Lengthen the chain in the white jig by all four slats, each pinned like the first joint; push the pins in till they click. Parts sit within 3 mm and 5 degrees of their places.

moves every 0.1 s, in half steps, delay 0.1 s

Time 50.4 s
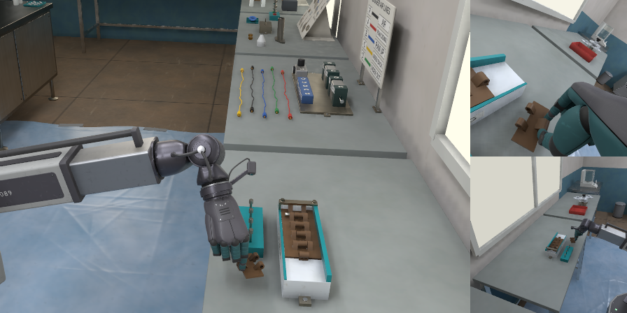C526 R509660458516599506530501405000t515534621i516562622m507532572r492528566l483531557e465617483

R520468492501464498500
R521470492503462499500
R523472493503464499500
R524476491502464501500
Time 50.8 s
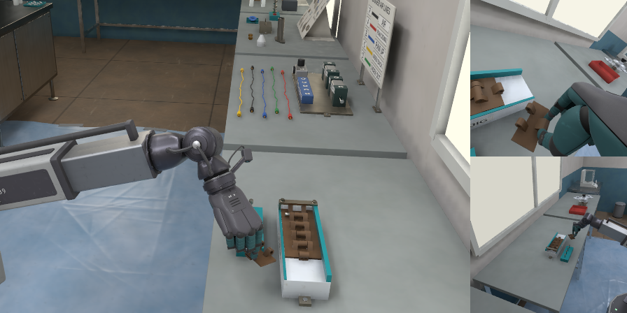C526 R514652457514598511556502417000t515534621i516562622m507532571r492528565l483531557e465610476

R526482490502464501500
R531488489503464499500
R533492488503464499500
R536496486503464499500
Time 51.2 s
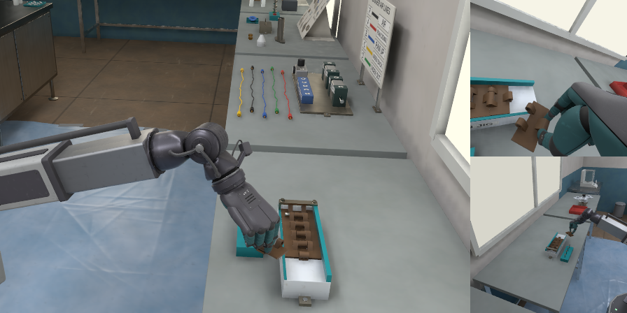C526 R520647454510598515576503435000t515534621i516562622m507532571r492528565l483531557e468606467

R538498487501464498500
R538500487500464500500
R538502485502464501500
R540502488503464499500
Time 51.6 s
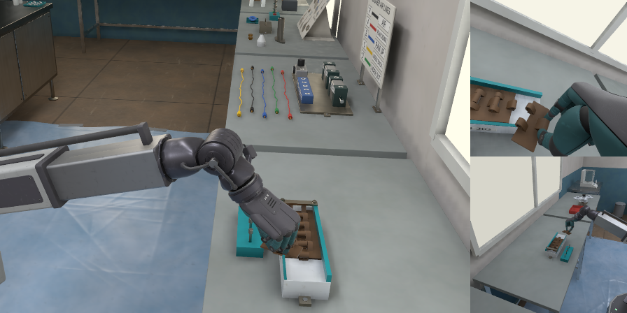C526 R528646451505598518591503458000t515534621i516562622m507532571r492528565l483531557e475605457

R538502487503464499500
R536510493503466499500
R534518500503470499500
R520526509500480500500
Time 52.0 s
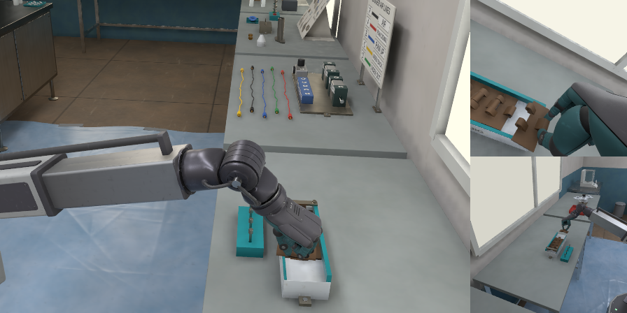C526 R536647449500598521599503485000t515534621i516562622m507532571r492528565l483531557e485605447

R510528516500492500500
R501518515
hold
hold
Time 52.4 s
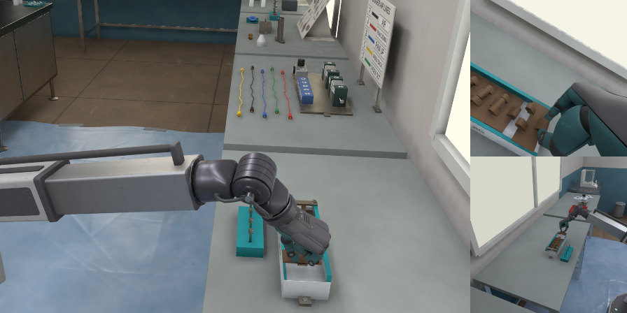C526 R539652451498598521600503494000t515534621i516562622m507532571r492528565l483531557e489609446

hold
R508514502494500500500
R513524504489498501500
R511522506
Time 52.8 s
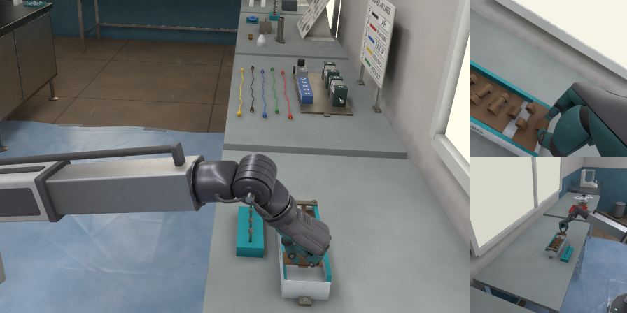C526 R540654451498598518600503493000t515534621i516562622m507532571r492528565l483531557e489610447

R507516504
R506512502498500499500
R506510502
R503508503
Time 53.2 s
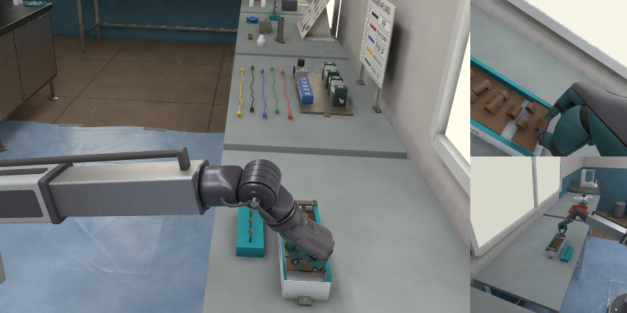C526 R542657451498599516600503494000t515534621i516562622m507532571r492528565l483531557e491612449

R503510503
R501512503
R501510503
R500508506
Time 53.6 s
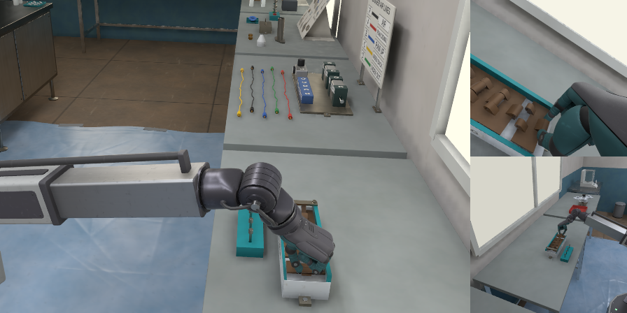C526 R542659451498599516600503494000t515533621i516561622m507532571r492528565l483531557e491614449

R499506508
R498504512
R498502514
R500502515
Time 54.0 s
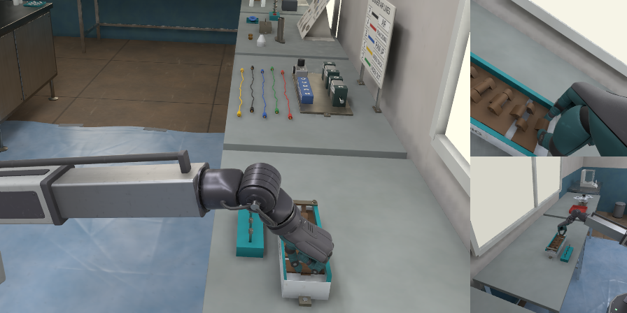C526 R542659453498599516600503494000t515533621i516561622m507532571r492528565l483531557e491615450

R500502513
R501502511
R501500509
R500502506
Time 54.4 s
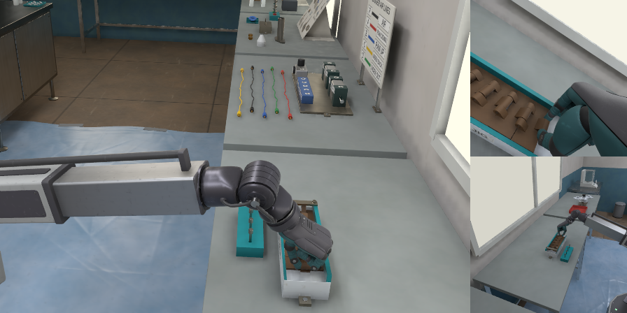C526 R542659455498599516600503494000t515533621i516562622m507532571r492528565l483531557e491615452

R499502504
hold
hold
R499502502t502510497i501491498m500500499
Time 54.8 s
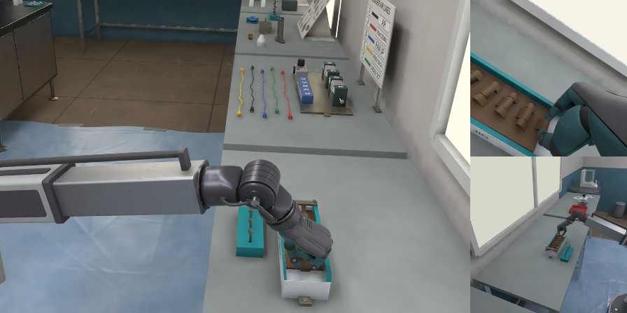C526 R542659456498599516600503494000t515534621i516562622m507532571r492528565l483531557e491615453

Rt501504499i501497499
R500502500t500499500i500500499m500500501r500500499
Ri500501500m500500501r500500499
Rt500499500r499500500
R499498502t500499500r499500500
R499486504500502500500t500498500i500502500r501500500
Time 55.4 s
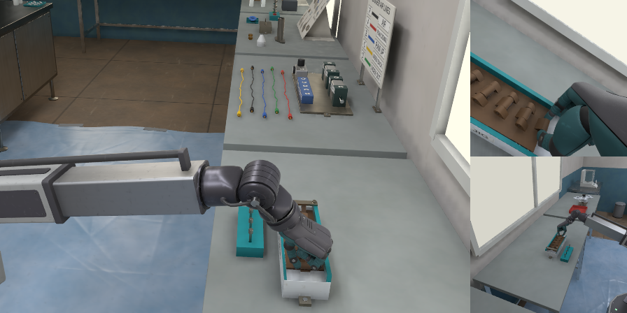C526 R542659456498599516600503494001t515532621i516564622m507532571r492528565l483531557e491615453

R497470510497504501500t500497501i499505501m499504516r500503513l499501514
R491460527491508503500i499502501
R483456545486514504500t501505499i500498500m500503511r499503508l499501510
R473468565481520507500t501500500i500498500r499501502
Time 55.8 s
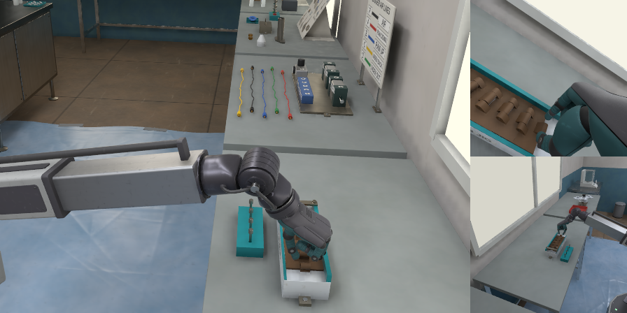C526 R541653458497599513599504491007t515529622i515568623m506535583r492530576l482531567e491609457

R468482580479524508500t500499500m500501501l500501501
R466494588479526508500
R464498591478526510500
R464500593476526509500
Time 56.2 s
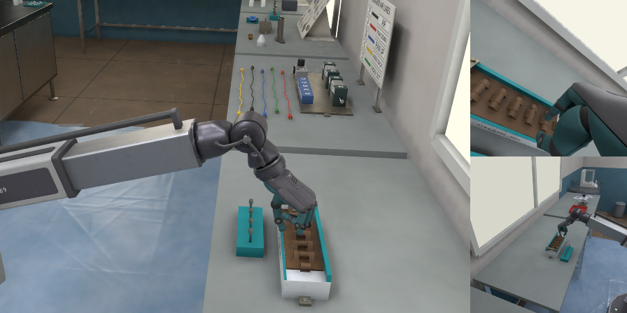C526 R534648473493600499596506473007t515530622i515566623m506536587r491531578l482532570e486604480

R464502593476524509500
R462504591479524508500
R465506590479524508500
R464504593478526510500
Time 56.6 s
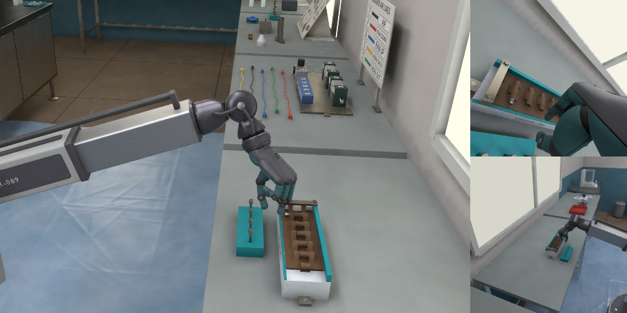C526 R526648493486598484589506454007t515529622i515566623m506536587r491531578l482532570e483604508

R464504591478526510500
R468508586480522508500
R471516577482520509500
R482524549487514506500
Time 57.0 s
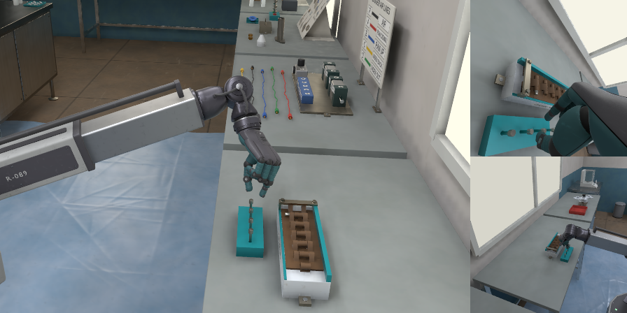C526 R518648512476593472578501438007t515529622i515566623m506536587r491531578l482532570e482607534

R492528525494506504500
R498520508
hold
hold
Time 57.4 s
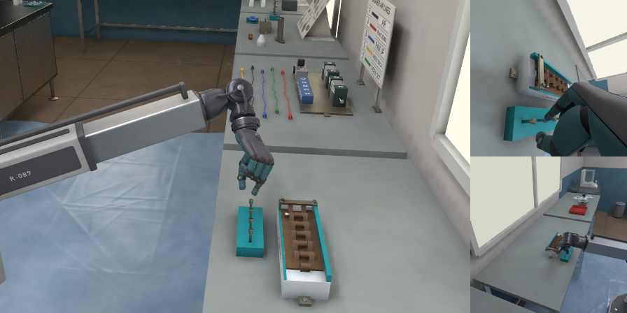C526 R515653519472590468574500433007t515529622i515566623m506536587r491531578l482532570e483612543

hold
R505516497
R509530497
R509534497
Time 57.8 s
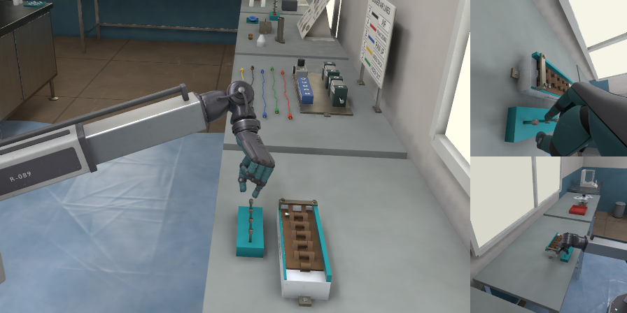C526 R516655518471591469574500433007t515529622i515566623m506536587r491531578l482532570e483613543

R504530499t500502500i500498500
R500520500t500505500i501495499
R500508500i501495499
Rt500504500i500498500
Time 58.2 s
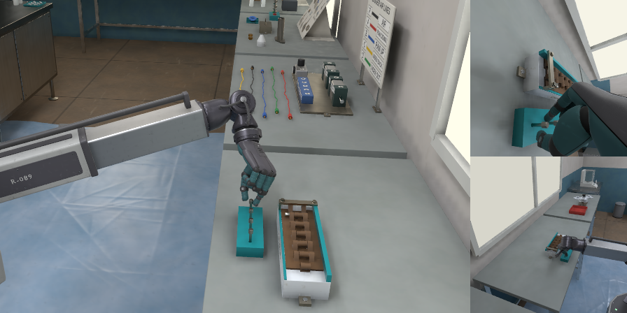C526 R516660518471591469574500433002t515532622i516563622m506536587r491531578l482532570e484618543

Rt500504500i500503500
Rt500504500i500502500
Rt500504500i500498500
Rt500504500i500499500
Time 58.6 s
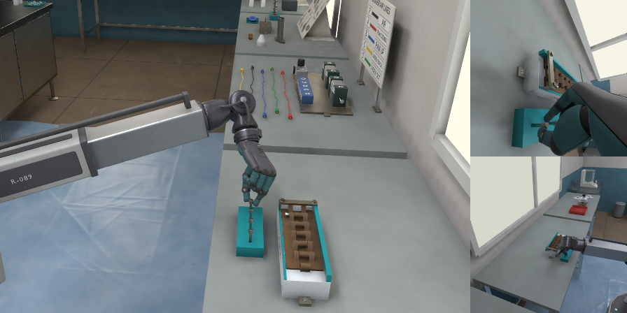C526 R516660518471591469574500433000t515537622i516563622m506536587r491531578l482532570e484618542

Rt500504500i500501500
Rt500504500i500499500
Rt500505500i501495499
Rt500500499
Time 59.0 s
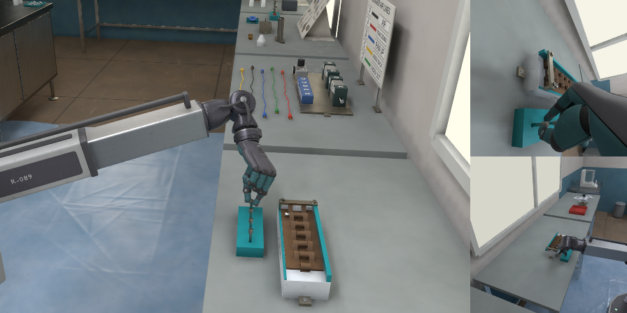C526 R516660518471591469574500433000t515539623i516563622m506537587r491531578l482532570e484618542

Rt500506497m500499499
Rt501513494i501492498m500498496r500499496l501499497
Rt502518492i502487496m500498496l502499496
Rt502516493m500498496r500499496
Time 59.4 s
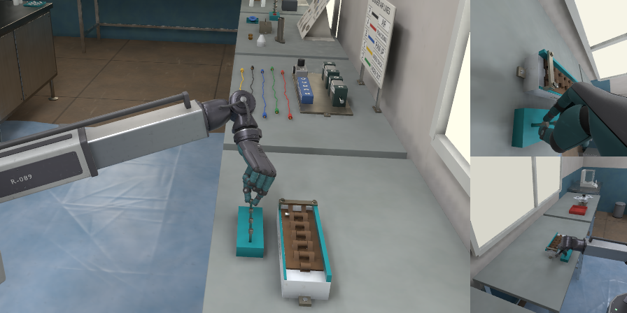C526 R516660518471591469574500433000t515540622i516561622m506536586r491531576l482532568e484618542

R499490502m501498496r500499496l502500496
R499476502m501498496r500499496l501500496
R500466500m500498496r500499496l501499496
R500462500501502498500m500498496r500499496l501500496
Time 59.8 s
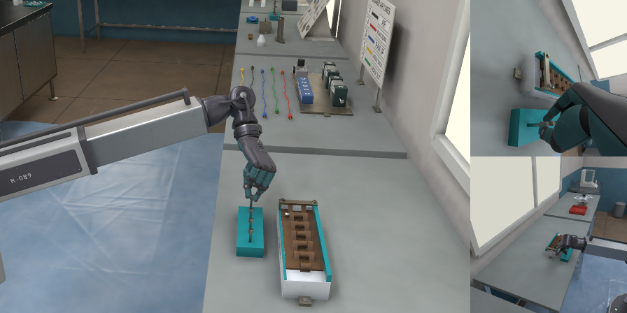C526 R516656518472591469574500433000t516540622i517560622m507535583r491529572l483531563e484615543

R499462496504506489500m500498496r500499496l501500496
R499468489509510480500m500499496r500499496
R497476484512512475500m500499496r500500496l500500498
R497482484511514472500
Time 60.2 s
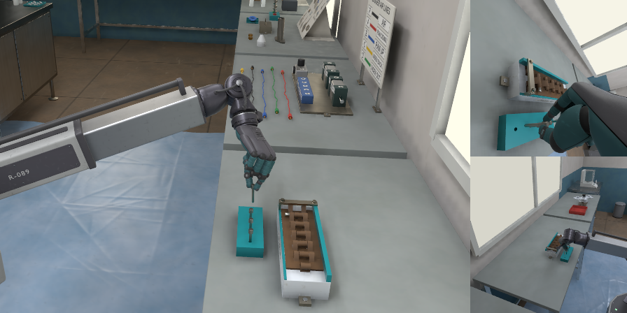C526 R517648516480595474570496429000t516541621i517560622m506534580r492528568l484531558e482608540

R497484484512516470500m501499496r500500496l500500499
R499486483512516470500
R498488480512514468500m500499496
R498492480512514468500m500499496
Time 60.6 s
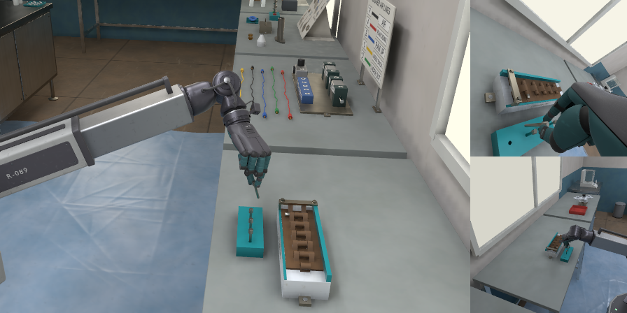C526 R517644513499599485560488421000t515541621i517561622m507534576r492528565l483531556e475605535

R497496478514516471500
R497498478514516471500m500499496r500501498
R499500479512514470500
R499504477512514468500
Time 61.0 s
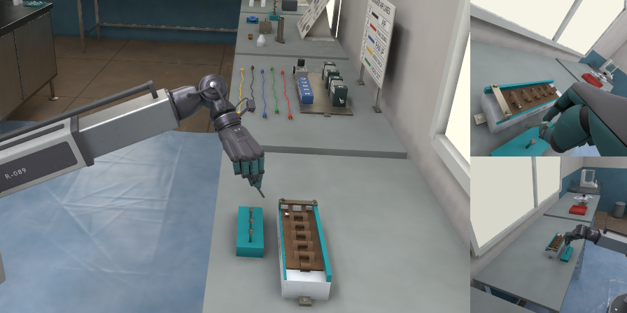C526 R517643509521598494547485413000t515541621i517561622m507533572r492528565l483531556e468606529

R499506477512516468500
R497508478512516470500t503514494m500500499
R498510480512514470500
R497514482512514468500
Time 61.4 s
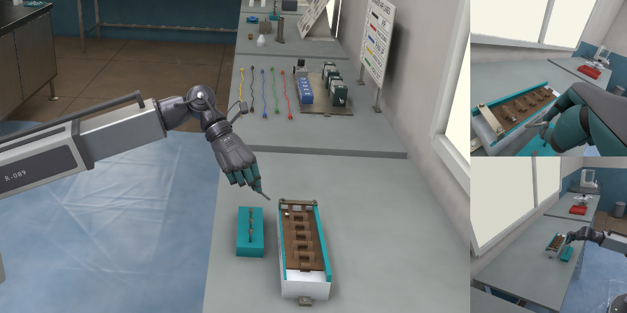C526 R517643504543590499533484407000t515541621i517561622m507532571r492529564l483531556e461611524

R499518485512516468500
R499520485512516470500
R498522487512516470500
R497526489512514470500
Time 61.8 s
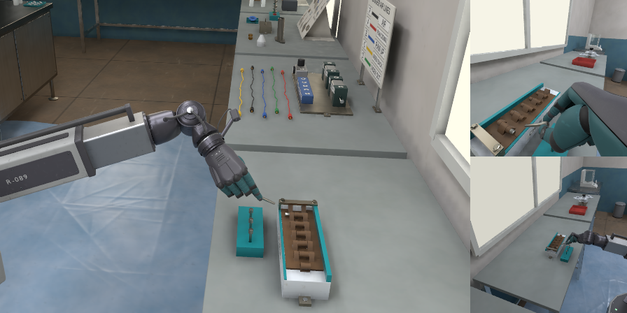C526 R518646500563578501518487402000t516541621i517561622m507532570r492529564l483531556e455618521

R497526491514514471500
R497526489514516469500
R499526489512516468500
R501528492512514470500
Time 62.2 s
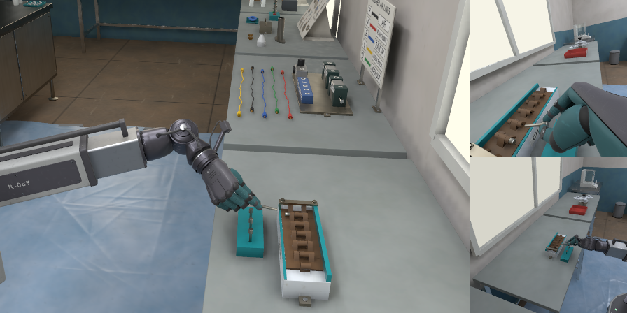C526 R518651497579561500504495400000t516541621i517561622m507532570r492529564l483531556e451628519

R502530492511514472500
R507532492510514474500
R516532495507510483500
R521528499504504493500
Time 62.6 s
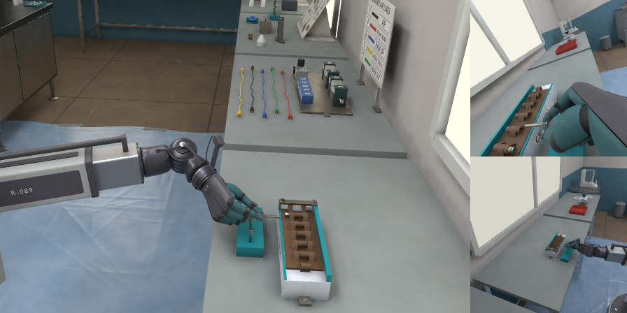C526 R519657495590544496494503400000t516541621i517561622m507532570r492529564l483531556e450639520

R515518499
hold
R499502502500500500500
R499502502
Rt504514494
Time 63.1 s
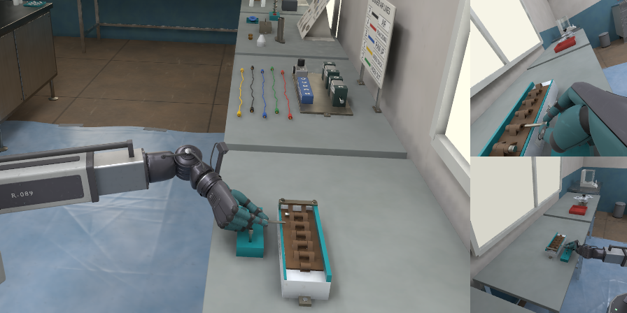C526 R522659495591542496493505400000t516541621i517561622m507532570r492529564l483531556e452642520

R506504502
R510506503
R510504503
R508502501
